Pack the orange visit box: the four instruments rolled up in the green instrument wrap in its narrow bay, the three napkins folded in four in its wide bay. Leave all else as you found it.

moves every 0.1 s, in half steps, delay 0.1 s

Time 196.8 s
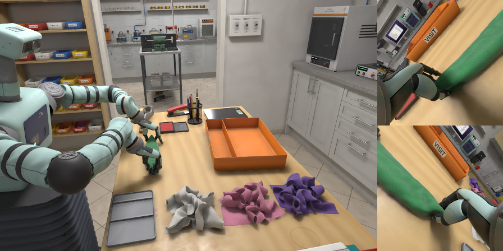C525 R463631443498600500599502514001t513529605i518544606m503543606e432577366 L454631500498600500401498487024t513473605i518414605m503457606e397592564

Rt501513496m500496498 Lm500504500
Lt500496500
Lt500495500
hold
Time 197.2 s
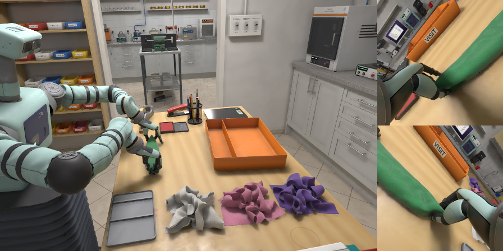C525 R463631443498600500599502514001t513530605i517544606m504543606e432577366 L454631500498600500401498487020t513470605i518414605m503460606e397592564

Lt500496499i501500500
Lt500491497i500503501m501504498
Lt501487495i500506501m501505497
hold
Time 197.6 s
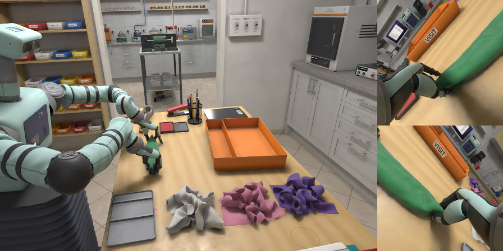C525 R463631443498600500599502514001t513530605i517544606m504543606e432577366 L454630500498600500401498487017t513468605i518417606m503460606e397592564

hold
Lt499491497
hold
hold
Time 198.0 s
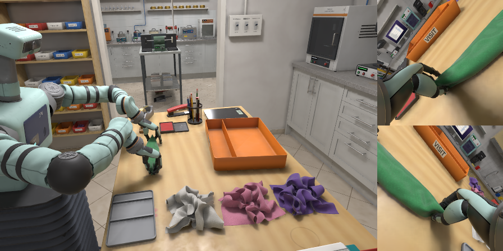C525 R463631444498600500599502514001t513530605i517544606m504543606e432577366 L454631500498600500401498487011t516464604i518421606m504460606e397592564

hold
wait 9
R499498498 L500496500
R499496498e500490500 L500494500
Re501490502
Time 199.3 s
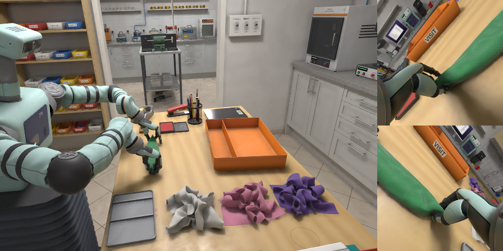C525 R463631443498600500599502514001t513530605i517544606m504543606e432577366 L454630500498600500401498487009t516462603i518421606m504460606e397592564

Lt498496498
R498496501
hold
hold
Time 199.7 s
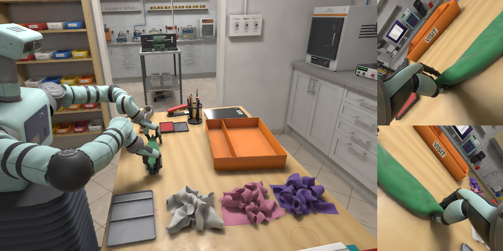C525 R463630443498600500599502514001t513530605i517544606m504543606e432576366 L454630500498600500401498487007t516461603i518421606m504461606e397592564

hold
hold
hold
hold
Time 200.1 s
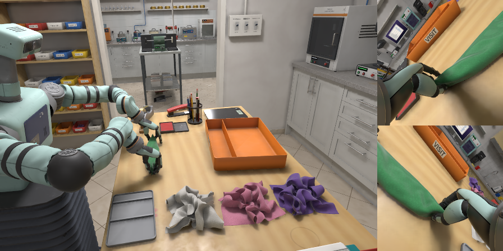C525 R463630444498600500599502514001t513530605i517544606m504543606e432576366 L454630500498600500401498487007t516461603i518421606m504461605e397592564

hold
hold
hold
hold
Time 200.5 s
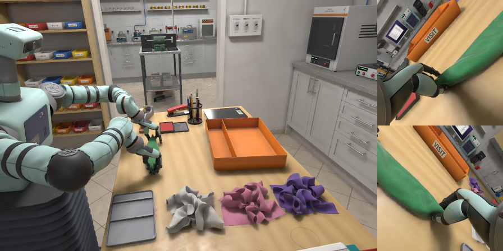C525 R463630444498600500599502514001t513530605i517544606m504543606e432576366 L454630500498600500401498487007t516461603i518421606m504461605e397592564

hold
hold
hold
hold
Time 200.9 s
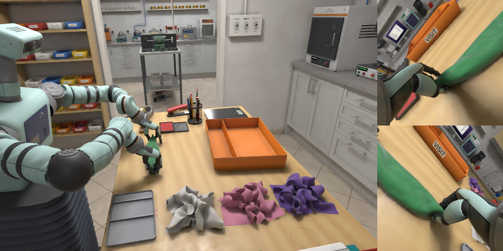C525 R463630444498600500599502514001t513530605i517544606m504543606e432576366 L454630500498600500401498487007t516461603i518421606m504461605e397592564

hold
L497498499t497498499i500502501m500503498
L497500499t497504500i500511501m499496499
Lt497512502i500521500m499487501
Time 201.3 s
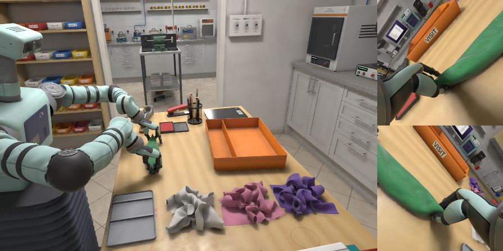C525 R463630444498600500599502514001t513530605i517544606m504543606e432576366 L454630500498600500401498487007t516461603i518421607m504461605e397592564

Lt497515502i500521498m500484500
Lt498505501i500499499m500494500
Lt499489499i500488499m501513499
Lt500485498i500487499
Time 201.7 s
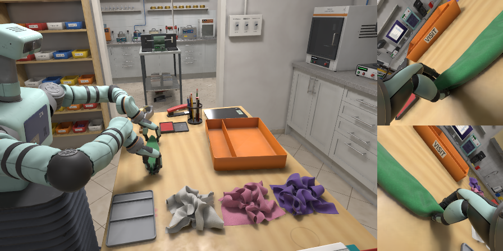C525 R463630444498600500599502514001t513530605i517544606m504543606e432576366 L454630500499600500401499487016t513473604i518440606m503448605e397592564

Lt500490499i500492499
Lt500495499
Li500497500m500505498
Lt498497499
Li500498500
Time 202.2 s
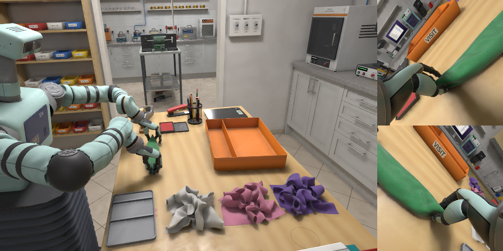C525 R463630444498600500599502514001t513530605i517544606m504543606e432576366 L454630500498600500401499487010t515465605i518425606m503459607e397592564

Lt498496499i500500499
Lt499492497i500503500m501506497
L497500499t499489496i500505500
hold
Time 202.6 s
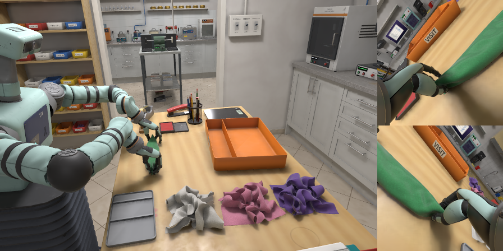C525 R463630444498600500599502514001t513530605i517544606m504543606e432576366 L454630500498600500401498487010t515464605i518425605m503459607e397592564

Lm500507497
hold
Li500501500
hold
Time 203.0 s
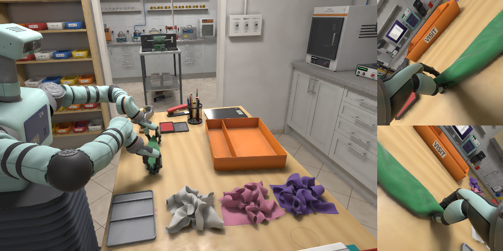C525 R463630444498600500599502514001t513530605i517544606m504543606e432576366 L454631500498600500401498487001t516458603i518429606m503461606e397592564

Lm501503498
hold
hold
hold
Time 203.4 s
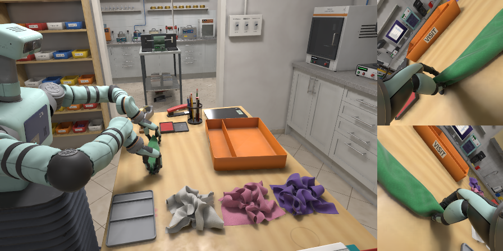C525 R463630444498600500599502514001t513530605i517544606m504543606e432576366 L454631500498600500401498487000t516456602i518429605m503464605e397592564

hold
Lt498499500m501501499
Lt497509502m500492501
Lt496525504m500479502
Lt496533503m500472501
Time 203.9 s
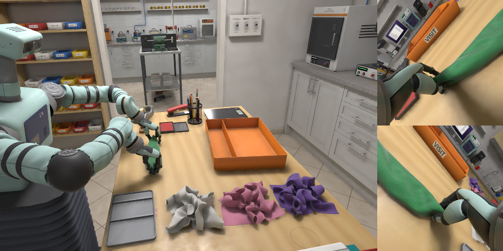C525 R463630444498600500599502514001t513530605i517544606m504543606e432576366 L454631500498600500401498487000t517456602i518429606m504462605e397592564

Lt498530501m500477500
Lt499517499m500484499
Lm500485498
Lm500488498
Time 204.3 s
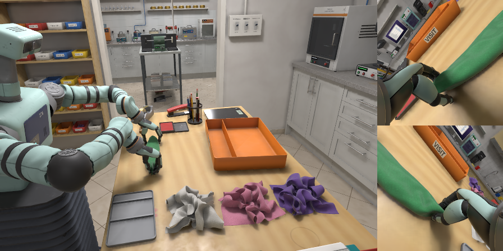C525 R463630444498600500599502514001t513530605i517544606m504543606e432576366 L454631500498600500401498487042t513488605i518429606m504436606e397592564

Lt500501500m500497500
Lm500503501
Lm500505501
hold
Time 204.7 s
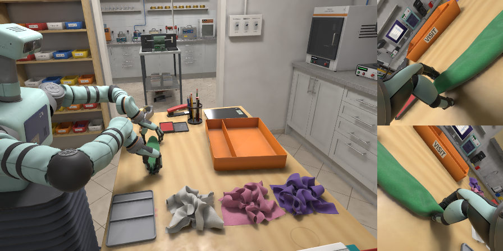C525 R463630444498600500599502514001t513530605i517544606m504543606e432576366 L454631500498600500401498487052t512492604i518429606m503425604e397592564

hold
hold
L500496496
L500496493
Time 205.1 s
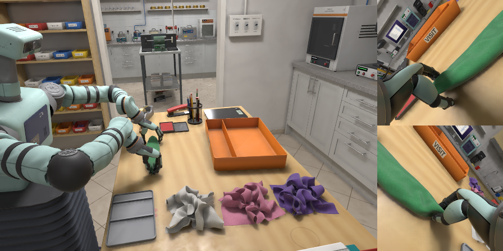C525 R463630444498600500599502514001t513530605i517544606m504543606e432576366 L454631500498600500401498487050t512492605i518429606m503429605e397592564

L499496491499500498500
L499496491
hold
L499496498
